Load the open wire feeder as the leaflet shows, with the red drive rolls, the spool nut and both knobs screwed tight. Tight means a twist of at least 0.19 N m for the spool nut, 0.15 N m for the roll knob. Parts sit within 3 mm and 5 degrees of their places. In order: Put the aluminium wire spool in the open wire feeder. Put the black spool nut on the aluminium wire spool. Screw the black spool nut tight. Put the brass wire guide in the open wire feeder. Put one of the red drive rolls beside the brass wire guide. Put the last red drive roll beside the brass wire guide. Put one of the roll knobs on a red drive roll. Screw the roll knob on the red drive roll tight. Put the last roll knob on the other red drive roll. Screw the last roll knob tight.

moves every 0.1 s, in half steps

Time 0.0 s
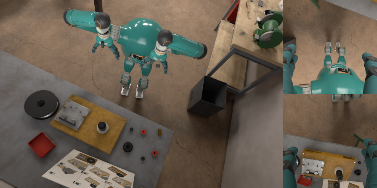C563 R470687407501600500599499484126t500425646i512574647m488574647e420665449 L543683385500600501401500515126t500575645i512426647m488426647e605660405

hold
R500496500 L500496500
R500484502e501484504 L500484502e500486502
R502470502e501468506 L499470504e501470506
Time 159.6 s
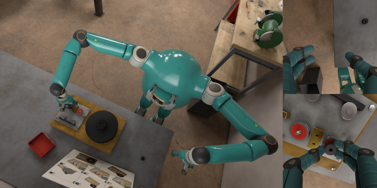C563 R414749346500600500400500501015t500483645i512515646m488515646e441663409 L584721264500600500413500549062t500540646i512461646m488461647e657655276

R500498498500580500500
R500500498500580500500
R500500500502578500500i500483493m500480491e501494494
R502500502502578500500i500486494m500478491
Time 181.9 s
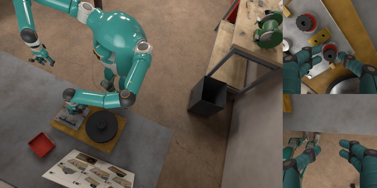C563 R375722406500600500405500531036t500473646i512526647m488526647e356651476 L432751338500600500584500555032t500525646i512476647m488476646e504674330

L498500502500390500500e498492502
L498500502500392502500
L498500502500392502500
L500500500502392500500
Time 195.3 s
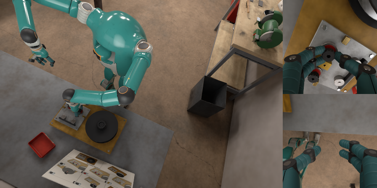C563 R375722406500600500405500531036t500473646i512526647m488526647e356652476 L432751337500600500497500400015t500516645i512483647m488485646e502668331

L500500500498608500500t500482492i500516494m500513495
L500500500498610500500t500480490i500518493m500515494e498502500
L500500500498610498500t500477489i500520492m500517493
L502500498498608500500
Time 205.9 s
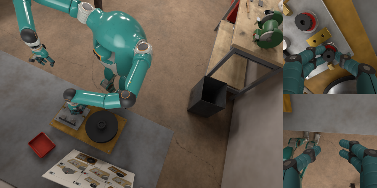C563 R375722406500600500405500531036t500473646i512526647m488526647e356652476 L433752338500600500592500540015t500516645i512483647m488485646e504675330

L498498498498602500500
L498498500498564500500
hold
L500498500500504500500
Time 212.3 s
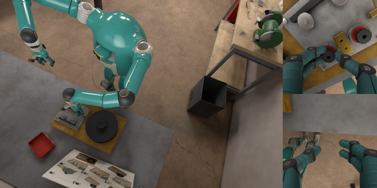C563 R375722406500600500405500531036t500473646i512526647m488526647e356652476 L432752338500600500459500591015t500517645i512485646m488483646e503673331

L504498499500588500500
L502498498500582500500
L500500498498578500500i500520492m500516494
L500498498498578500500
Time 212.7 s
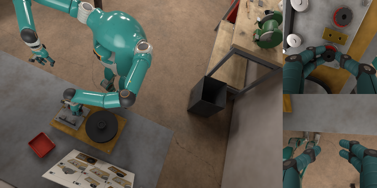C563 R375722406500600500405500531036t500473646i512526647m488526647e356652476 L432752338500600500521500598015t500517645i512484647m488485646e504674330

L500498498500580500500
L500500498500580500500
L500500498498580500500
L498500502500562500500t500477489i500522490m500511495
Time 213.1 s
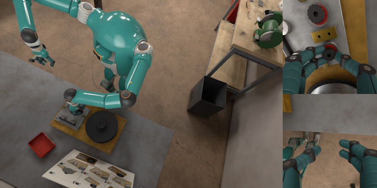C563 R375722406500600500405500531036t500473646i512526647m488526647e356651476 L433752338500600499572501569014t500516645i512482647m488489645e505675330

L495498503500530500500i500524490m500508496
L495498505
hold
hold
Lt500488495i500513495m500503498
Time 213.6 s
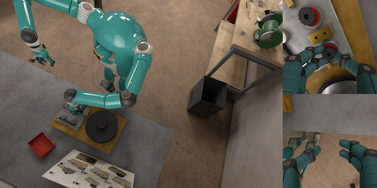C563 R375722406500600500405500531036t500473646i512526647m488526647e356652476 L433752337500600499581501559014t500517645i512481647m488490645e505675330

Lt500501500i500501500m500500499
Lt500501500i500499500m500499500
Lt500502500i500498500m500497500
Lt500503500i500497500m500496500
Lt500508500i500493500m500488501
Lt500509500i500494499m500484501
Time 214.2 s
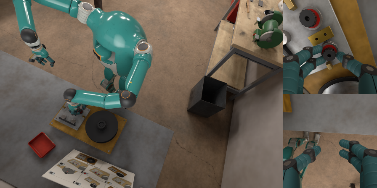C563 R375722406500600500405500531036t500473646i512526647m488526647e356652476 L432751338500600500581501559027t500523645i512476648m488482645e504675330

Lt500506500i500496499m500485501
Lt500502500m500493501
Li500499500m500499501
Li500501500
hold
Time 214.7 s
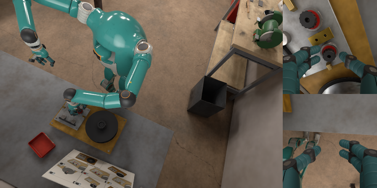C563 R375722406500600500405500531036t500473646i512526647m488526647e356652476 L432751338500600500581501559037t500527645i512473647m488473647e504675330

Lm500501500
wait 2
L500484500e500484502
L502464500
L504444501
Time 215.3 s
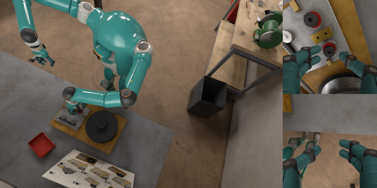C563 R375722406500600500405500531036t500473646i512526647m488526647e356651476 L433746338500600499581501559036t500527645i512474647m488474647e505672330

L510434500
L520420500
L529412499
L535412498
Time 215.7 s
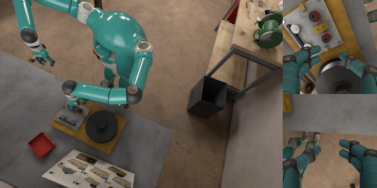C563 R375722406500600500405500531036t500473646i512526647m488526647e356651476 L437728338499600499581501559036t500527645i512474647m488474647e510663330

L537416498
L535420498
L533428498e532460506
L529440499
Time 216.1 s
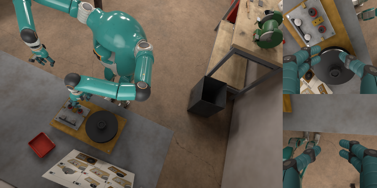C563 R375722406500600500405500531036t500473646i512526647m488526647e356652476 L445711337499600499581501559036t500527645i512474647m488474647e519654331

L520456500
L511474498
hold
hold
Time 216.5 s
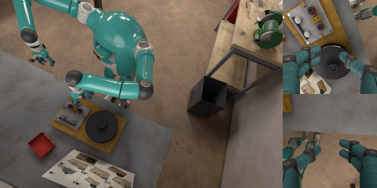C563 R375722406500600500405500531036t500473646i512526647m488526647e356652476 L447707337500600500581501559036t500527645i512474647m488474647e521652331

hold
hold
hold
hold
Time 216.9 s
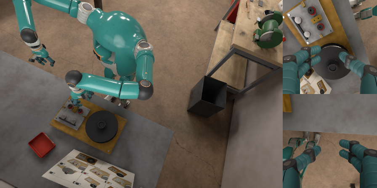C563 R375722406500600500405500531036t500473646i512526647m488526647e356652476 L447707337500600500581501559036t500527645i512474647m488474647e521652331

hold
hold
hold
hold
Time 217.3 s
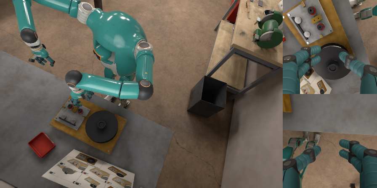C563 R375722406500600500405500531036t500473646i512526647m488526647e356652476 L447707337500600500581501559036t500527645i512474647m488474647e521652331

done
